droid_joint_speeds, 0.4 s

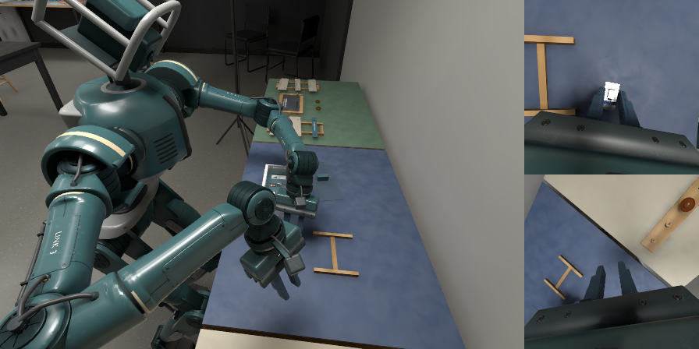R joints 86 71 -78 120 -105 88 -92, 449 -320 134, 34 -8 -94, -61 -78 -15, 24. L joints 75 8 -84 79 -94 73 -33, 453 -98 22, -7 -35 -93, -98 21 0, 24. Torso joints 317. Base. Camera 433 -629 645, -9 78 -62, 99 12 0

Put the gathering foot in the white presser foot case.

[0.00, 0.00, 0.00, 0.00, 0.00, 0.00, 0.00, 0.78, 0.00, 0.00, 0.00, 0.00, 0.00, 0.00, 0.00, 0.98, 0.000, 0.000, 0.000, 0.000]
